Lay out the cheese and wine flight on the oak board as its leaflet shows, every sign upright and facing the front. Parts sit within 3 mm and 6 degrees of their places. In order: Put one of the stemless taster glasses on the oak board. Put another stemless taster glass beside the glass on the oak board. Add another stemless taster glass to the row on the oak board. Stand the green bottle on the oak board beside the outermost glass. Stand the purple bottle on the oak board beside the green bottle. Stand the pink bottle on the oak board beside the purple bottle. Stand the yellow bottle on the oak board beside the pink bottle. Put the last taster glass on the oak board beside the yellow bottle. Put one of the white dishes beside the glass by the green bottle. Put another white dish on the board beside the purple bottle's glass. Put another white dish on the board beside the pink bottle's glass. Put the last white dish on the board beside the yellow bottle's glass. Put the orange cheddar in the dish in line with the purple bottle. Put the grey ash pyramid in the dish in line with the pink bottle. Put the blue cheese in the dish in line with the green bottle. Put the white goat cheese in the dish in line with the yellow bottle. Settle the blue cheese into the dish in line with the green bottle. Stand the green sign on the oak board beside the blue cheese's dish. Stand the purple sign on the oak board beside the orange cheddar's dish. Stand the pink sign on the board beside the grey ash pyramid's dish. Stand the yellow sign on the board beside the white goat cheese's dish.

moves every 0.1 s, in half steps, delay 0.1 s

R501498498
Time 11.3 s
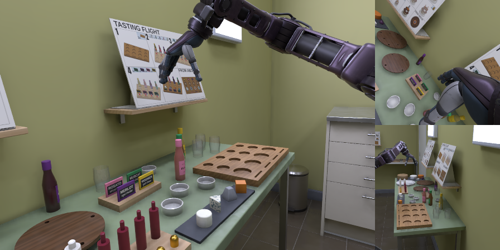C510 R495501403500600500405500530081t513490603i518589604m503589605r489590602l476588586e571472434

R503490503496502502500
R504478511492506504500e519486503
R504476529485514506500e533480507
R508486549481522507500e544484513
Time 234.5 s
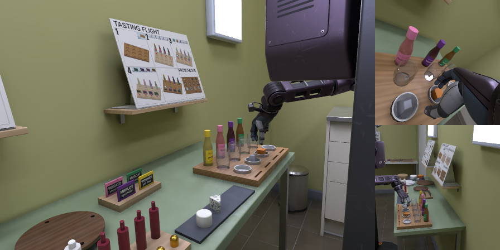C510 R560560466497600497483503598049t513509605i520570605m506570605r492534555l482533550e633505440

R445504413500458500500e479522502
R446504415501460499500e472522503
R446504415501460499500
R446504415501458499500
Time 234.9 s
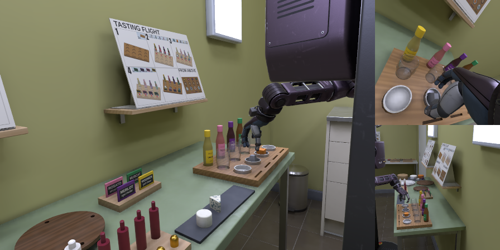C510 R550561449498600497456502590049t513509605i520570605m506570605r492534555l482533550e627510440

R446504415500458500500
R446502415500458500500
R446504415500460500500
R448504413500458500500e449530498
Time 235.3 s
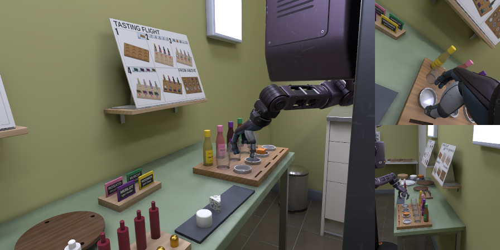C510 R540562433500600497432502574049t513509605i520570605m506570605r492534555l482533550e619516439

R448504413501458501500e446528498
R446504415501458501500e442526497
R446504414500460500500
R446506415501460499500
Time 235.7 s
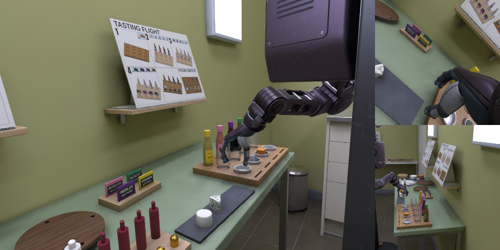C510 R528563414500600498413501549049t513509605i520570605m506570605r492534555l482533550e607522438

R446508415501458501500
R448512416501458501500
R451518422501460501500e438514487
R457522430500464500500e442510488
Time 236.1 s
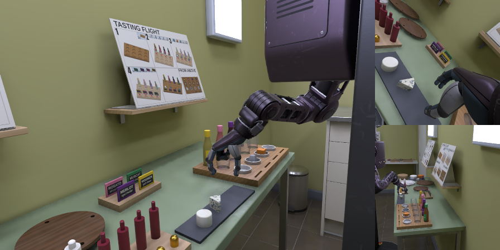C510 R519564400500600500404500526049t513509605i520570605m506570605r492534555l482533550e595527435

R470530451500474500500e463508489
R484532473500486500500
R494522489499494501500
R499508496499498501500
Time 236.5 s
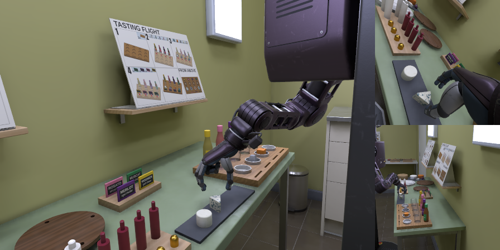C510 R514570391500600500401500511049t513509605i520570605m506570605r492534555l482533550e590528433

hold
hold
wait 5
R497502500
hold
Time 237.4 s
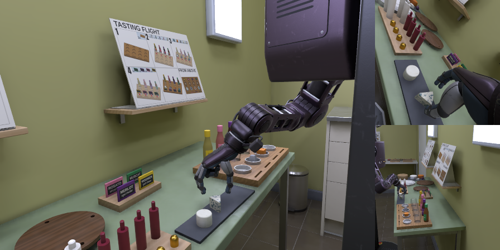C510 R514571391500600500401500510049t513509605i520570605m506570605r492534555l482533550e590528433

hold
hold
R499514499
R499526499
R500530497501500499500
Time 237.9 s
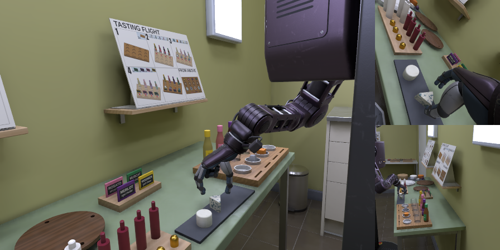C510 R514573391500600500401500510049t513509605i520570605m506570605r492534555l482533550e590529432

R500524500
R499516499
hold
hold
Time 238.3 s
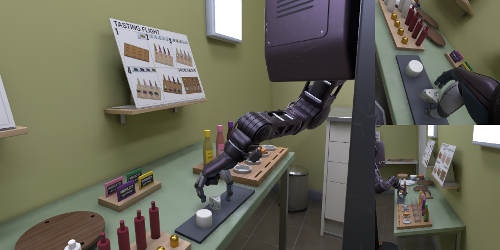C510 R514577391500600500401500510049t513509605i520570605m506570605r492534555l482533550e591529431

hold
Rt500506500i500495500m500495500
hold
Ri500495500m500495500
Rt500504500i500495500m500495500
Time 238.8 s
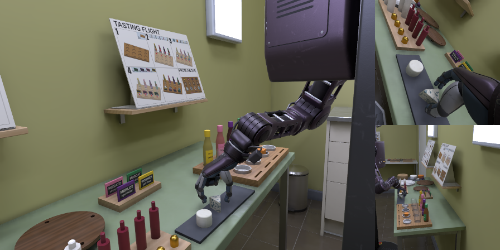C510 R514577391500600500401500510040t513513605i520566605m506566605r492534555l482533550e591530431

Rt500504500i500495500m500495500
Rt500504500i500495500m500495500
Rt500504500i500495500m500495500
Rt500504500i500495500m500495500
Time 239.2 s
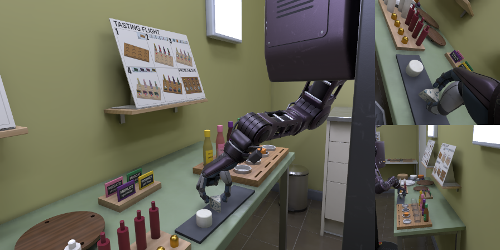C510 R514577391500600500401500510030t513518605i520560605m506560605r492534555l482533550e591529431

Rt500504500i500495500m500495500
Rt500505500i500495500m500495500
Rt500505500i500494500m500495500
Rt500501500i500499500m500499500
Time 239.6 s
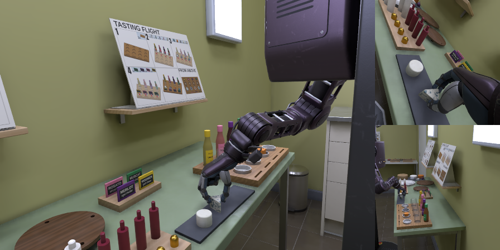C510 R514577391500600500401500510021t513521605i520555606m506555606r492534555l482533550e591529431

Rt500506499i500497499m500498499l500500499
Rt501511497i499496498m500497498r500500498l500500498
Rt501514496i499494498m499495498
Rr500500498l501500498
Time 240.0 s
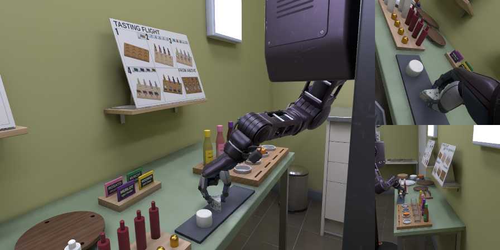C510 R514577391500600500401500510019t513522605i520554605m506554605r492534554l482533549e591529431

Ri499492498m500493498r500500498l501500498
Rr500500498
Rr500500498l500500498
hold
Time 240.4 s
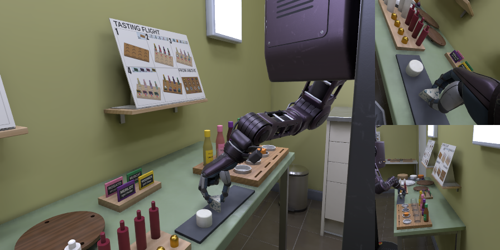C510 R514577391500600500401500510018t513523604i521554605m505553605r492534552l483533547e591530431

Rr500500498l500500498
R500498500
R500486500
R503474506500502500500t501513497r500501498l500501498
R516466527500506500500
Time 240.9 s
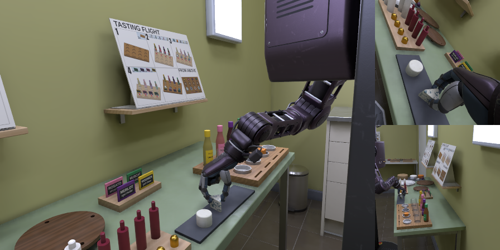C510 R514575392500600500401500511018t513523604i521554605m506553605r492534550l482533545e591529432

R532464550500512500500e539472535
R546468576500518500500
R555474590500520500500r500501499l500501499
R561480598500520500500
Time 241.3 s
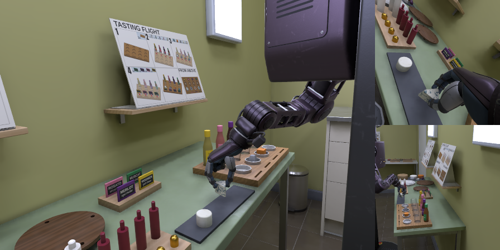C510 R521569403500600500402500519018t513523605i521554605m506553605r492534548l482534543e602523438

R562482600500522500500
R562486600500522500500e584438526
R561488601500522500500
R559488600501520499500
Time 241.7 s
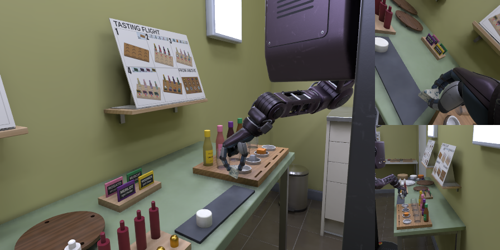C510 R535565425499600500406500535018t513523605i521554605m506553605r492535547l482535542e619511444

R559488600501520499500
R561488601500522500500
R561488598500522500500
R561486598500522500500t502513497i498492498r499501500
